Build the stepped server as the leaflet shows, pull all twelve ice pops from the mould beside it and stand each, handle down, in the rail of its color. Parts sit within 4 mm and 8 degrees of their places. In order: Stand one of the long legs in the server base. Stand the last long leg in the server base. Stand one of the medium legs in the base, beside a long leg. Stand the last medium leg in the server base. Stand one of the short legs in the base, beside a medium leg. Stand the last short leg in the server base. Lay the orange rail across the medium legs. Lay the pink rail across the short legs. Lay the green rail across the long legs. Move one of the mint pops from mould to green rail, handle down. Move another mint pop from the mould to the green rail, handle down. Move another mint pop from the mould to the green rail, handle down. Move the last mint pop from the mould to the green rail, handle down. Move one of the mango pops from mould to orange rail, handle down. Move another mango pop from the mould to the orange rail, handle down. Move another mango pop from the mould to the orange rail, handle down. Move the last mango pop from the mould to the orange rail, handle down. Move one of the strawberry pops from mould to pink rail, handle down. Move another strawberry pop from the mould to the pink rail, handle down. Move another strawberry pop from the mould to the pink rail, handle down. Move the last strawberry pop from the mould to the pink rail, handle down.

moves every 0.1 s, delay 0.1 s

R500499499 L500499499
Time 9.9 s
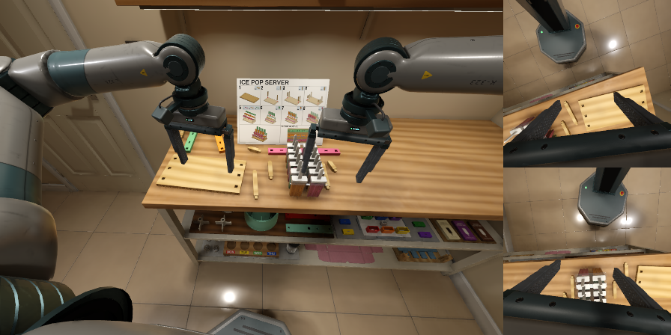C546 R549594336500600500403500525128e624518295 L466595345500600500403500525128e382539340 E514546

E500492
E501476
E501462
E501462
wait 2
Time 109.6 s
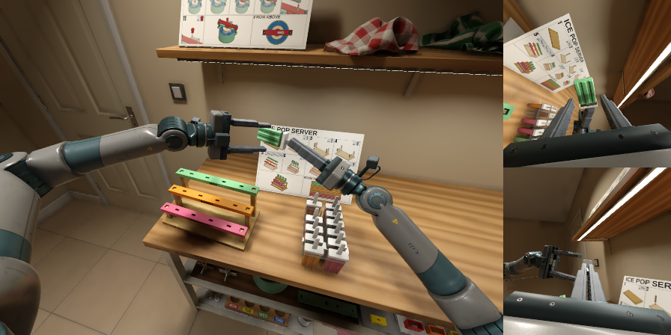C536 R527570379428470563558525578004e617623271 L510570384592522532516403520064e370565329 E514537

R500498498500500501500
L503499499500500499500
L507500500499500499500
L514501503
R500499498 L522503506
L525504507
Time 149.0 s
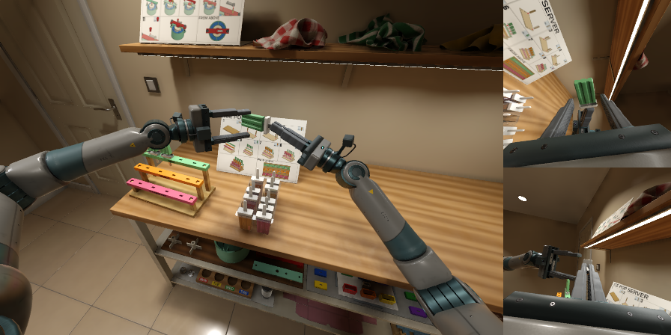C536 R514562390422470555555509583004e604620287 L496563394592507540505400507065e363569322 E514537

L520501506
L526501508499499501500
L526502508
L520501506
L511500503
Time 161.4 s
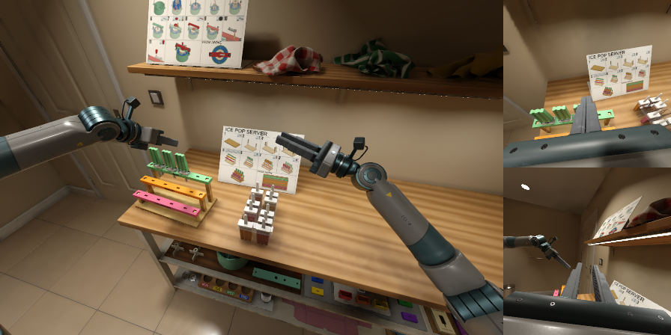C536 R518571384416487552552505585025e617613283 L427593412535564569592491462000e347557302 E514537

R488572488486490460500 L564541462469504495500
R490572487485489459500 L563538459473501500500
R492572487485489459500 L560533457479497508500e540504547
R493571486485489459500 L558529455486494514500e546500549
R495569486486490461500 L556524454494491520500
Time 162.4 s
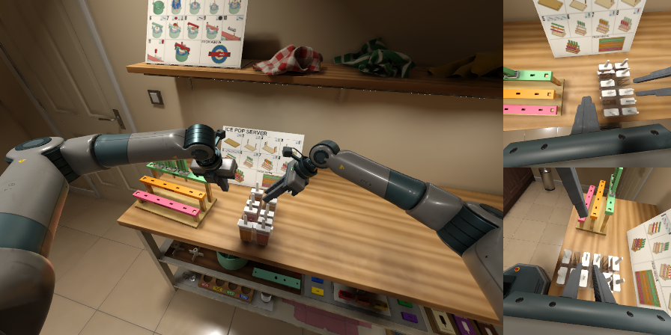C536 R510628376444581516527500596025e610581305 L477620377510592538598498479000e386562340 E514537

L557520476513505497500
L546519485511505496500
L528519496
L515516503503502498500
L505511505501501499500
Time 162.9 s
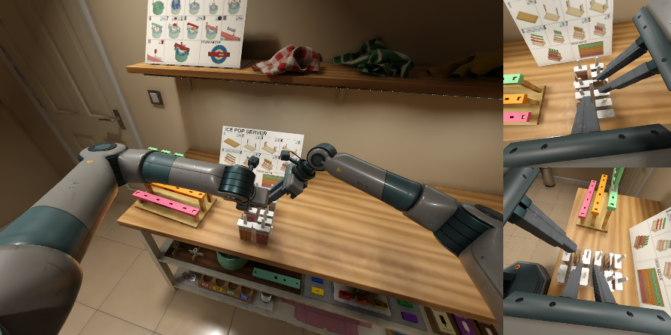C536 R510630376444582516527500596025e608582306 L499629368514583553597501474000e407571349 E514537

hold
hold
hold
R500505498 L501505502
R499513498 L502512507
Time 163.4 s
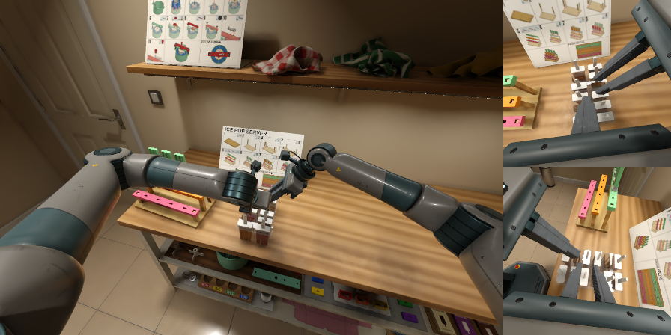C536 R510630376444582516527500596025e609582306 L500632370515583554596500473000e407573348 E514537

R499525498 L503525515
R500532499 L505532521e502516497
R500532498 L506532520e503514498
R500525498 L505525515
R500514498 L502518507
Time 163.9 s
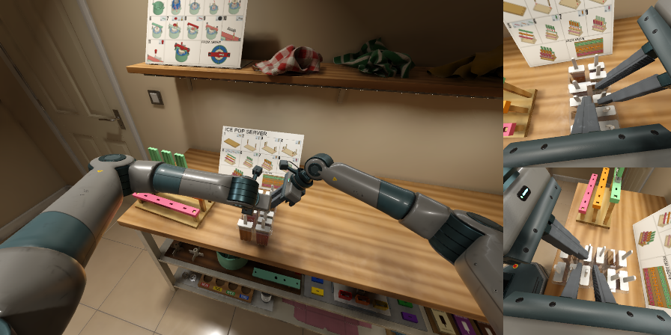C536 R510641375444582515527500596025e608588304 L502642376515583554596500474000e408578347 E514537

R501505499500500499474 L500515501
L499515497
L498515496
R500499499500500500500 L498516496
hold
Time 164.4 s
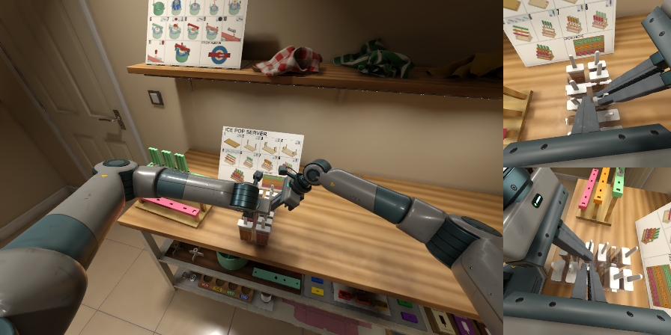C536 R510645376445582516527500596004e607590305 L503647379515582555596500473000e409582347 E514537

R500495499
R500492499
R500488499
R500484499
hold
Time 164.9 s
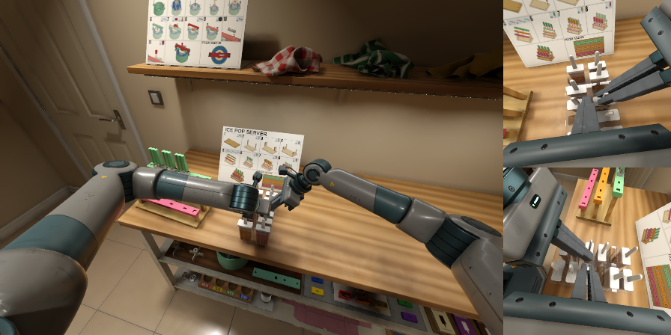C536 R510644376445582515527500596004e607590305 L503647379516581556596500473000e408582347 E514537

R500494499
hold
R500499500
hold
hold
hold
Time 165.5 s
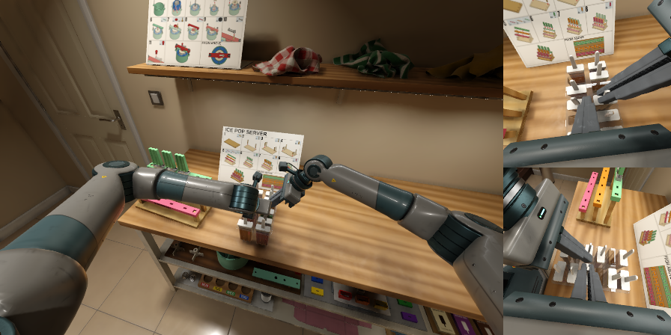C536 R510640376445582516527500596004e607588306 L503647379516581556596500473000e408582348 E514537

R500498500 L498515497
R500491500 L498514497
R500480499 L498513497
R500461499 L499508498
R501446499 L499502498
R500441500 L499493496
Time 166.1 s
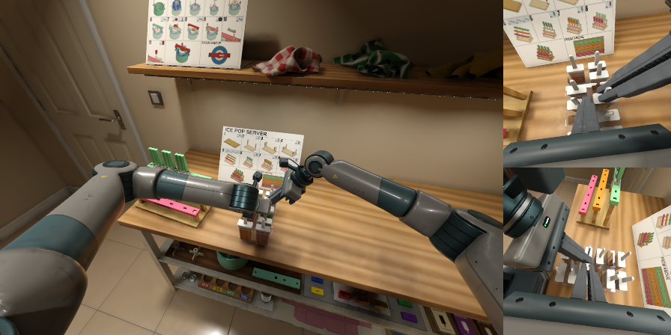C536 R510635376445582516527500596004e608585306 L503647379516582556596500473000e408582347 E514537

R499444499500500501500 L498482493e499488503
R501455499501501503500 L496466483e497480504
R503463500502502507500 L494454475e495474505
R507474504505504516500 L493454470499500498500
R511484508507507525500 L493458474498499495500
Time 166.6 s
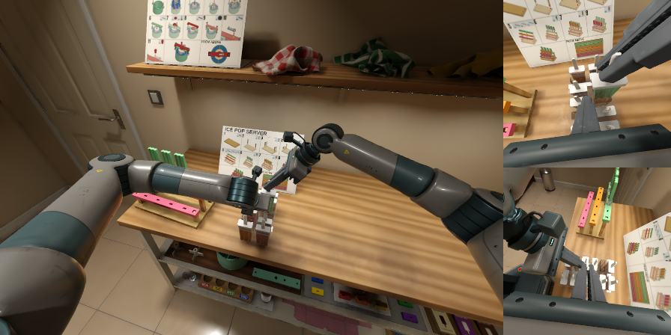C536 R510613375443580517528500596004e610574307 L501638374515583554596500473000e407576347 E514537

R516492512510509533500 L494466484494497488500
R520495515511511537500 L495473495491494481540
R521496516512511539500 L495480504488493473540e447502475
R522496516513512540500 L495482509486492467540e442506468
R523495516513513541500 L495481515486492464524
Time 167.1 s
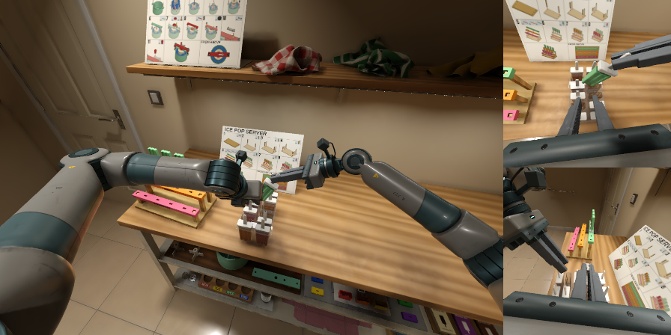C536 R516608381417545534539502592004e621596290 L498624368529583548596479480041e394572344 E514537

R525496516512513541500 L497478521486492463500
R528496516512513541500 L501473530487493463500
R530497516512513541500 L505469538488494463500
R530498514512513539500 L512469542490494462500e483511483
R529498512511512536500 L518472540491494462500
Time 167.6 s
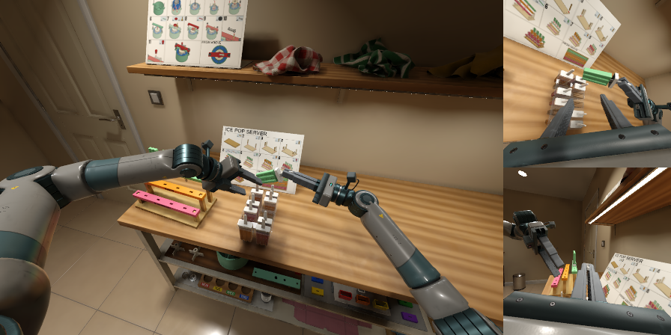C536 R528606388416486552550513585004e606631272 L499615379565567536572431499065e374576330 E514537

R523498508509509529500 L525480532491494462500
R516498504507506521500 L531488524490493463500
R508499501504504512500 L535496517491494467500
R504498500 L536499512492494472500
L531501509495496482500
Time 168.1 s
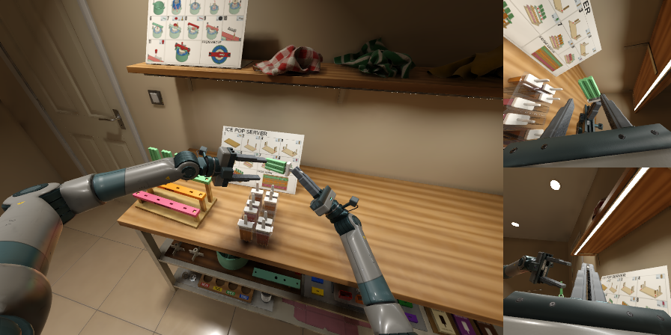C536 R537606392435449557554523581004e581645268 L509607392588530536525405517065e375587327 E514537

L525502506
L515500504500499497500
L508500501
hold
R500499498
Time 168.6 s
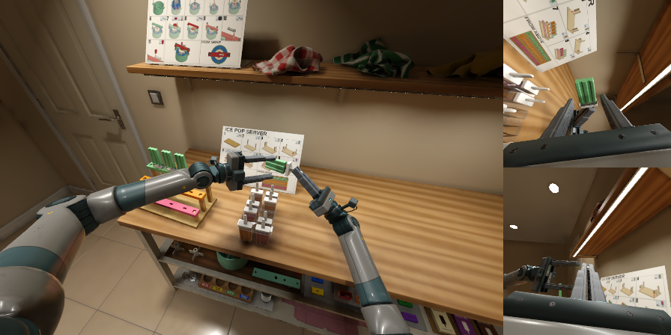C536 R537606392437448558554524581004e579646268 L518608396591517538509403522065e382597328 E514537

hold
L502499498
L506500500
L511501502e511499508
L520503506e519501512
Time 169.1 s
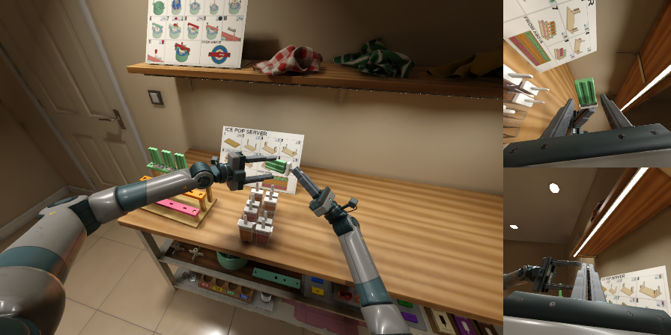C536 R537606392437449558554524581004e579646268 L519608396591517538509403522065e383597328 E514537

L526504508e525504514
L526504507e526506513
L520503506e520505509
Le512502506
L505499500
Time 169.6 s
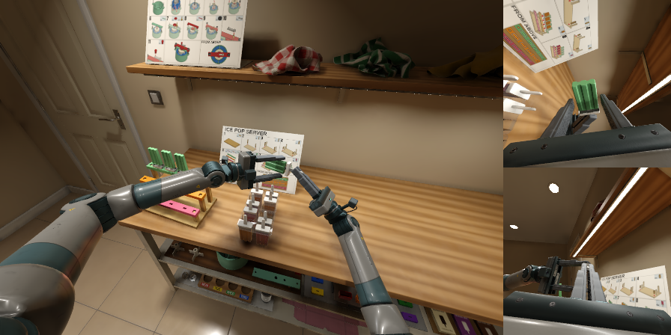C536 R537606392437448558554524581004e579646267 L528610400591517538509403522065e391599333 E514537

hold
L501498498500500500492
hold
hold
hold
L500499498500500500486
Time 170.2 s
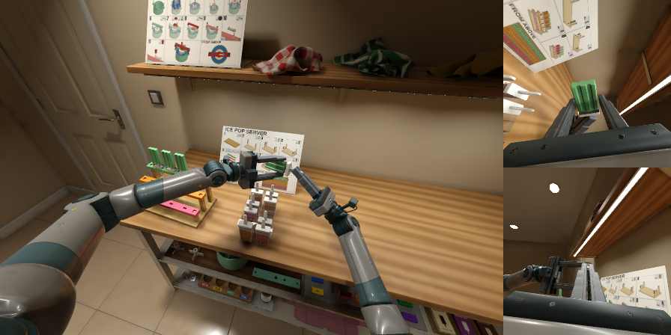C536 R537606392437449558554524581004e579646267 L529610400591517538509403522057e393599333 E514537

hold
L501499499
hold
hold
L501499498
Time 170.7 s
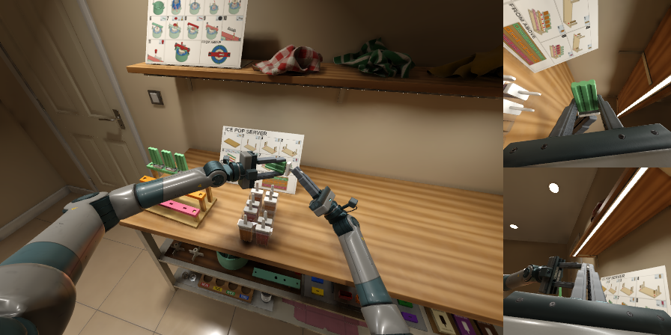C536 R537606392437449558554524581004e579646267 L529610400591517538509403523046e393599333 E514537

hold
hold
R500498499500500500521 L500499498
R499498499 L500499499
L499499499
L499498500
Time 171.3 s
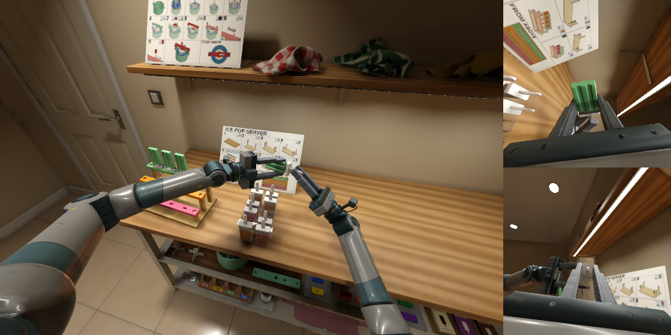C536 R537606392437449558554524581025e579646268 L528610400591517538509403523046e392599333 E514537

R507499494 L495498501
R515498489 L489499505500500501500
R522498485 L477499509502500504500
R522497485 L466499512506500509500
R516498489 L451499511512500517500
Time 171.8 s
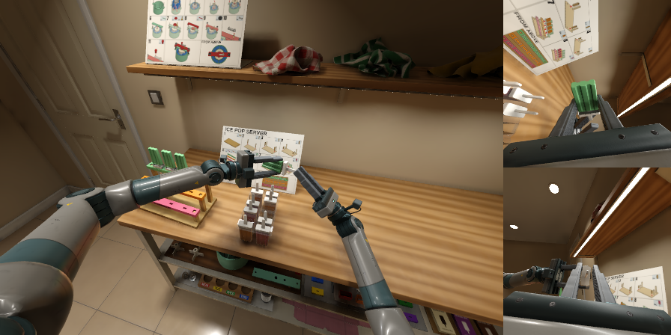C536 R540606390437449558554524580025e582646265 L525610402591518538510403522046e390594334 E514537

L440499509517501525500
L433498508520501531500e463461487
L430497508521501533500e466462486
L430496509521500534500e469464485
L430497509522500534500e471469483
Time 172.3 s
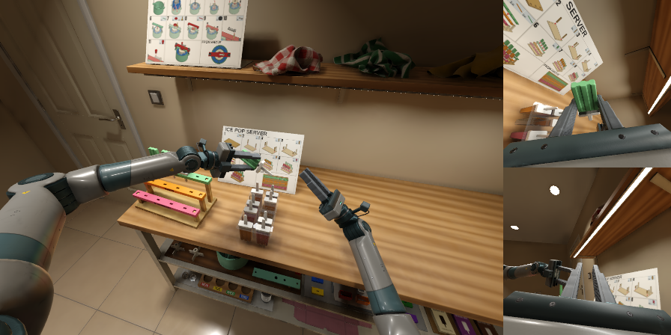C536 R544606387436449558554524581025e585647263 L500610408581538544543410499046e375578330 E514537

R501499499 L430495510522500534500e474474482
L429495509522500534500e476477481
L429494510522500533500e476481479
L428494509522501533500e478483479
L429494510522501533500e479487478
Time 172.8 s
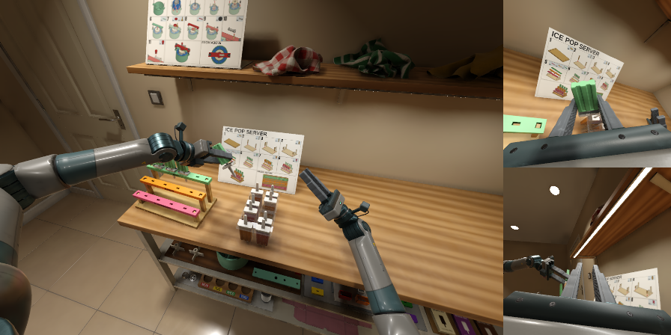C536 R544606387437449558554524581025e584647263 L469609413557556560580446474046e362567321 E514537

L433494509521500532500
L443498508518500527500
L456504505514500521500
L474511503508500513500
L489514500
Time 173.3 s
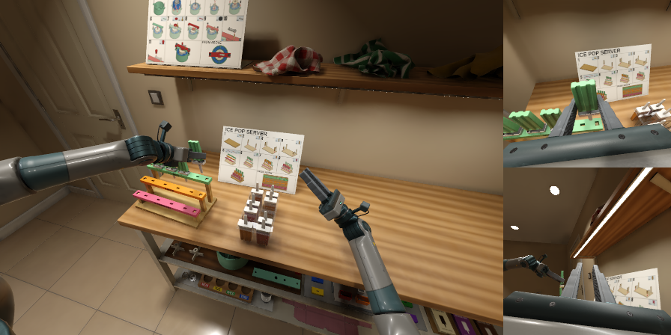C536 R544606387437449558554524581025e585647263 L442608417533555576593494464046e354563312 E514537

L498511500
hold
hold
hold
L502501498
L502504498501500499500
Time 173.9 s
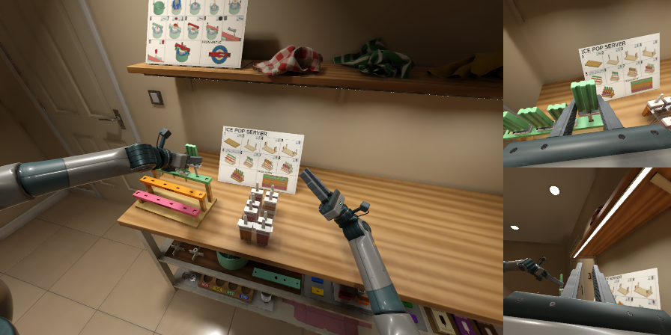C536 R544606387437449558554524581025e585647263 L439612418530555578593500464046e354565311 E514537

L502508499
L501508499
L501505499
hold
hold
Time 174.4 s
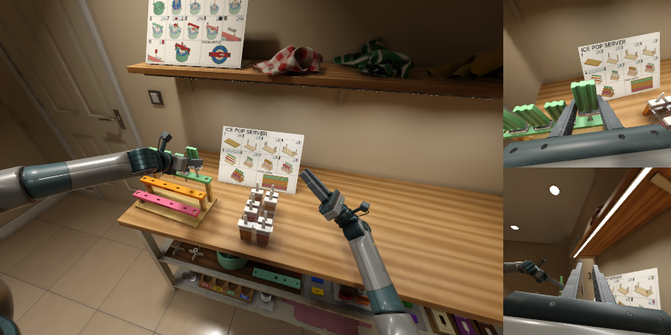C536 R544606387437449558554524581025e585647263 L439615418531554578593499464046e354566311 E514537

hold
L501505498
L501513498
L501522498
L501527498e504508504
L501525498e504507504
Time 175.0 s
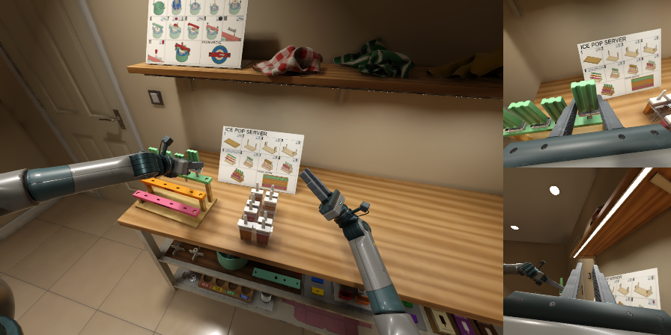C536 R544606387437449558554524581025e585647263 L439620418530554578593499464046e354568311 E514537

L501518498e504505504
L501509498e503506502
hold
hold
hold
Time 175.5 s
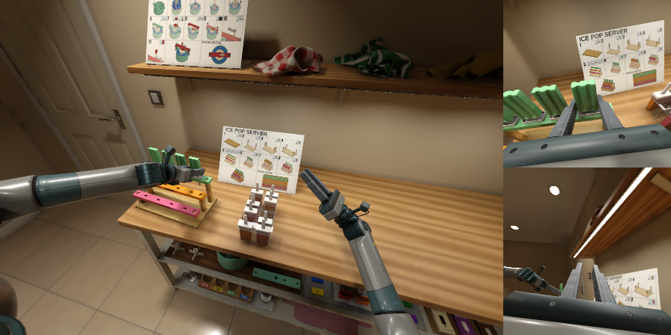C536 R544606387437449558554524581025e585647263 L439627418530554579593500464046e355571312 E514537

hold
R501493499 L501499499499500500514
R501484499 L500498498
R501471498
R501462498 L500496497
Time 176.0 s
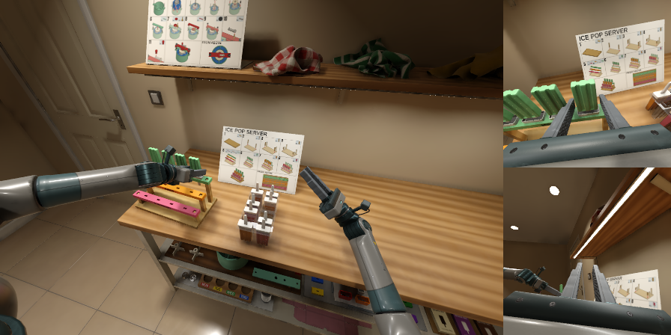C536 R544603388437449558554524580025e585646263 L439628418530554578593499464060e355571312 E514537

R501463498 L499493493
R501471498 L496489487
R501483498 L491484475499499501500
R500491498 L487481462498497502500
L483486448495492503500
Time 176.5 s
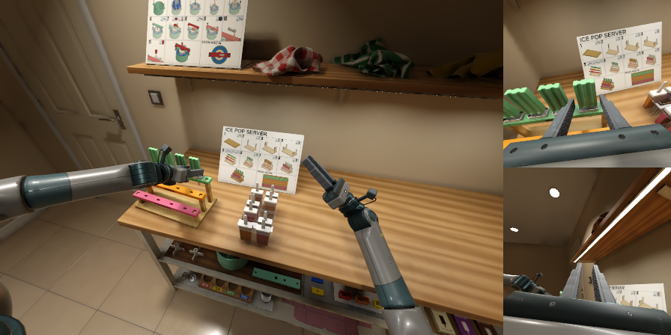C536 R544591387436449558554524581025e590644265 L437624412530555578594499465060e353569309 E514537

L481494439494489504500
L484498440497494502500
L489497448501502499500
L494496462504508497500
L497495474505510497500
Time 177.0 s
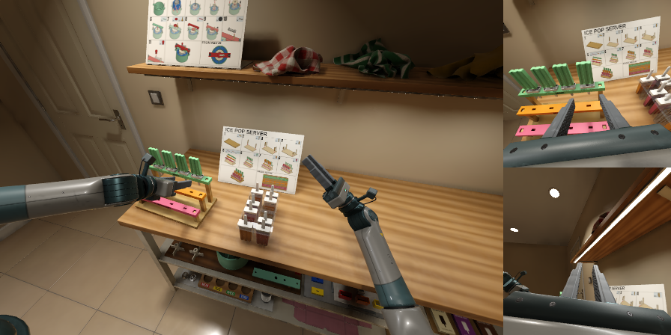C536 R544591387437449558554524581025e590644265 L430621390523558578596501471060e344564296 E514537

L500497485
hold
hold
L501499499
hold
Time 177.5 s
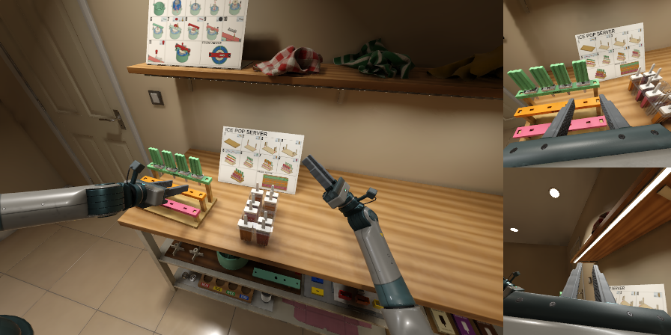C536 R544591388437449558554524581025e590644265 L430620385530555578593500464060e340560288 E514537

hold
hold
R501501498 L501501499
R501508499e500508503 L501507499e501508502
R501517499e500517503 L501516499e501517502
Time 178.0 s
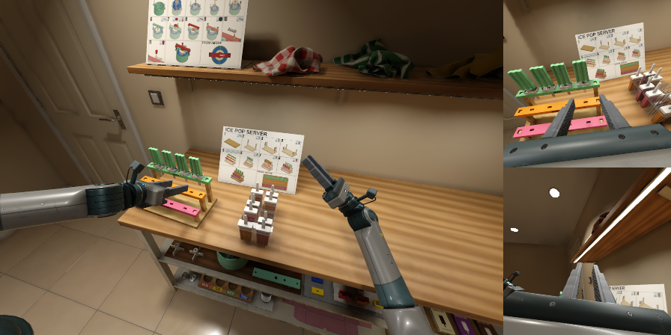C536 R544591388437449558554524581025e590644265 L430621385530555578593500464060e340560288 E514537

R501526499e499525502 L501525499e501526502
R501530499e498527501 L501531499e501529502
R501529498e498526501 L501530499e501528502
R501526498e498525502 L501526498e501526501
R501523498e499524502 L501523498e500525501
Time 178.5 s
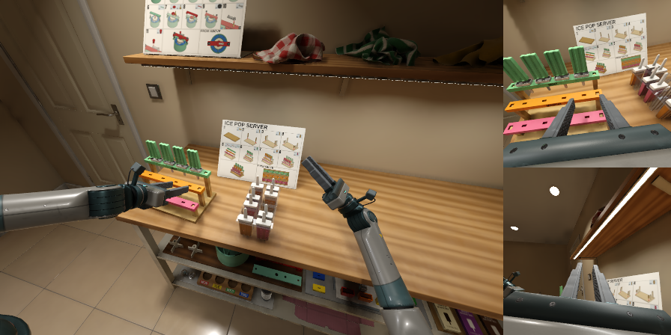C536 R544593388437449558554524581025e590643265 L430622385530555578593500464060e341559289 E514537

R501520498e500523503 L501519498e500524500
R500513498e502519504 L500512499e500520499
Re502510504
R501500499
hold
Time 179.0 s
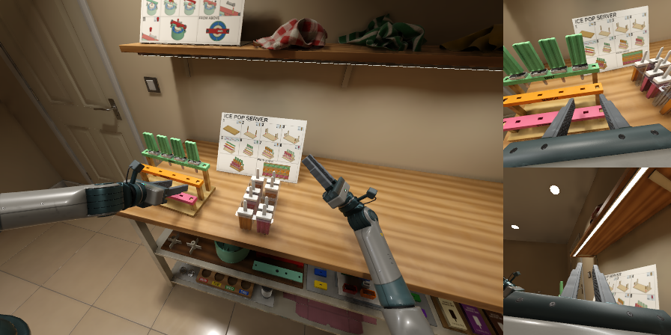C536 R544591388437449558554524581025e590644265 L429620385530555578593500464060e340560288 E514537

hold
L501500499
L502500499500500500460
R497500500500499498500 L507499499500500501460
R493501501499498494500 L515497499499500503460
R484503505496496487500 L531493499498499506476
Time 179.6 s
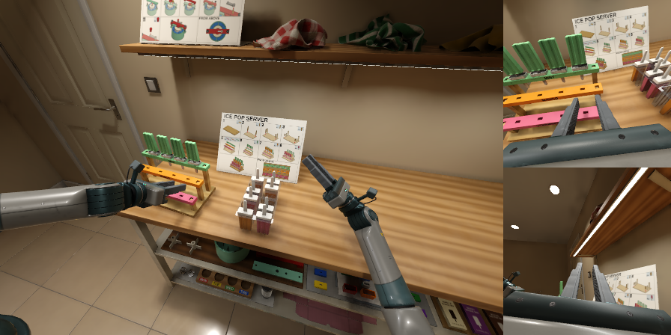C536 R544591388436449558554523581025e590644266 L430620385530555578593500464024e341560289 E514537

R476507509494493479500 L549490500497498510500
R467510513491491471500 L566487499496498513500e547523578
R463513516490490466500 L575485498495499514500e564520589
R461514516489490463500 L575483496493501511500e568509583
R462514515489489462500 L570483493491503507500
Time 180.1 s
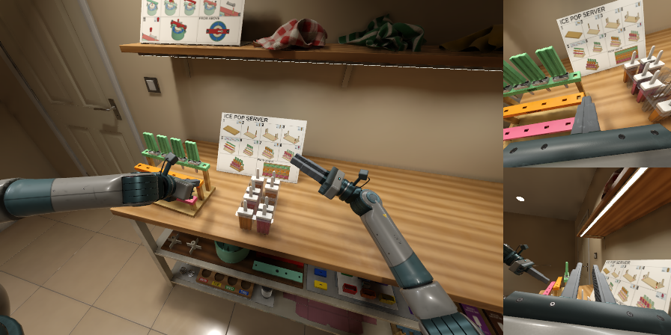C536 R533594392419477554552515584025e606629275 L450616385521562576593511465000e355568312 E514537

R463514514488489462500 L562483490489507500500
R464514513488489461500 L557484489488511494500
R464514514488489461500 L561487492490516491500
R465514514489489461500 L571490497494519491500e531500523
R467514514489490462500 L574496503498518493500e538504526
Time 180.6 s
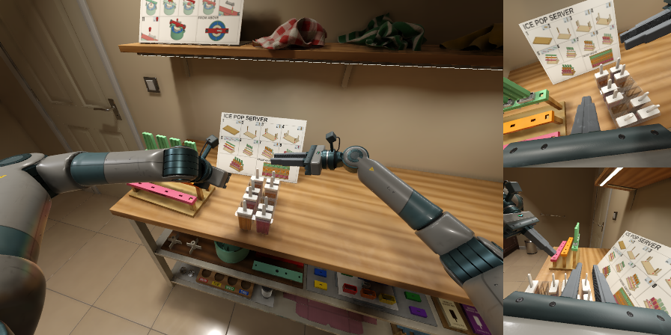C536 R516600399414532539542503591025e613594298 L478610382529572563588506453000e374567332 E514537

R470513514489490462500 L567502508501515496500e540506525
R475513512490491466500 L549509509502510498500
R479513509492492471500 L530512510
R486515504495495481500 L514510507501502499500
R493516501498498489500 L506505504
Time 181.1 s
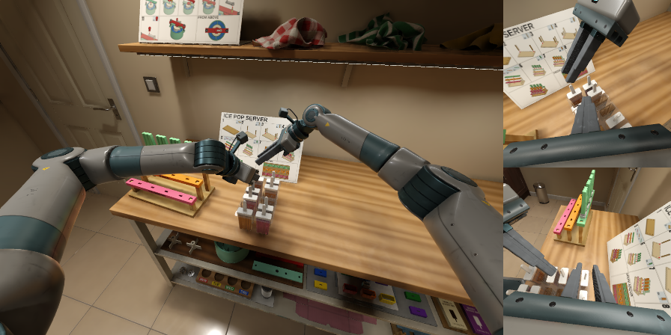C536 R503607405438576518528500596025e587565319 L503612384544571554577500437000e389569341 E514537

R499514499
R501508498500500499500
hold
hold
hold
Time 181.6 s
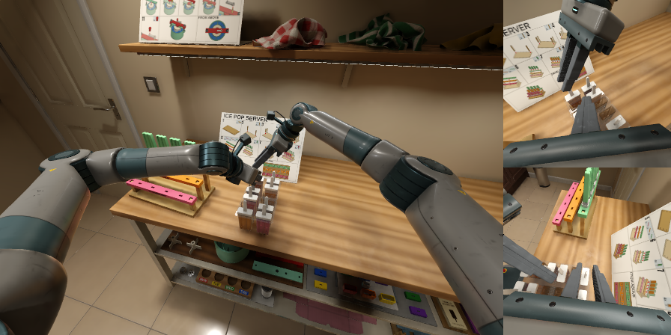C536 R502612406445582515526500596025e580563321 L505613386545571554577500436000e390571342 E514537

hold
hold
R502505499 L504505504
R502512500 L508512510
R501524500500501500500 L516524519
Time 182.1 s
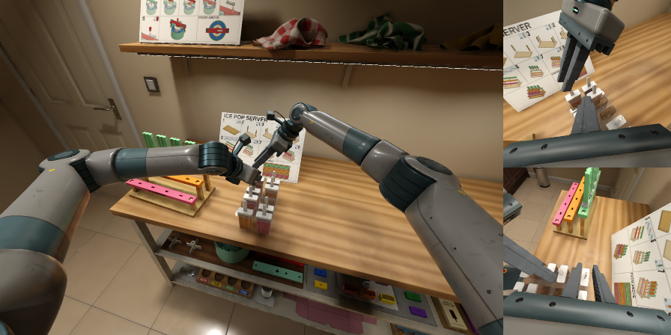C536 R501612406445582515526500596025e580564321 L505613386545571555577500436000e390571342 E514537

R501531499 L521532524
R501531498 L521532523
R502524498 L516525518
R501513498 L509518509e512508503
R500505498500500500474 L504515501e506506501
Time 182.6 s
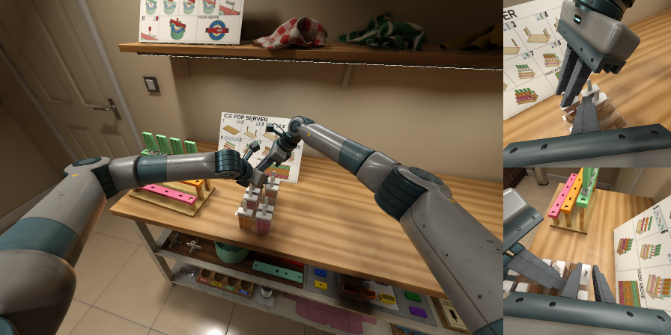C536 R502624406445582516527500596025e579570320 L512625395545571554577500436000e398578343 E514537

L500515497e502507499
L499516496e501509498
Le502510498
R501498499 L499517498
R501495499
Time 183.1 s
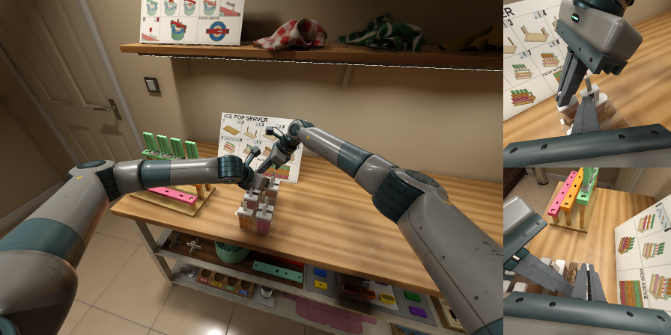C536 R502626407445582516527500596004e579571321 L513628397546569556577500436000e398580344 E514537

R501491499
R501487499
R501484499
R501483499
R501494499
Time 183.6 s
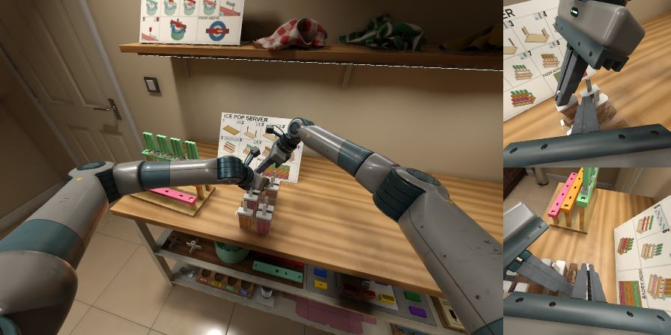C536 R502623407445582516527500596004e579570321 L513628397547568556577500436000e398581344 E514537

hold
hold
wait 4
R501500500
hold
hold
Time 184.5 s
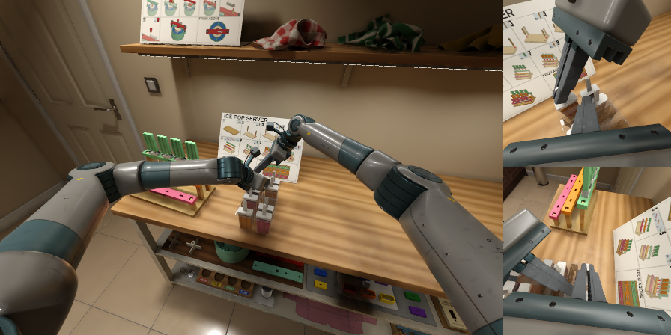C536 R502622407445582516527500596004e579569322 L513628397547568556577500436000e398581344 E514537

hold
R500492500 L499516498
R500482500
R501463500 L499515498
R501449499 L498513498
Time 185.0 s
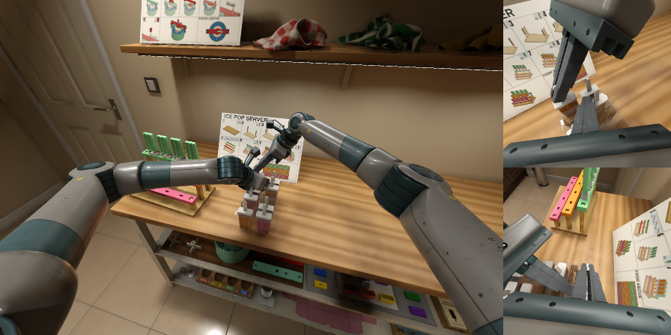C536 R502618407445582516527500596004e579568322 L513628397547568556577500436000e398581344 E514537

R501443499 L499508498
R500446498500499501500 L499501498
R500453498501499502500 L497493495
R499458496503499504500 L493483491
R495463492509498510500 L485468480
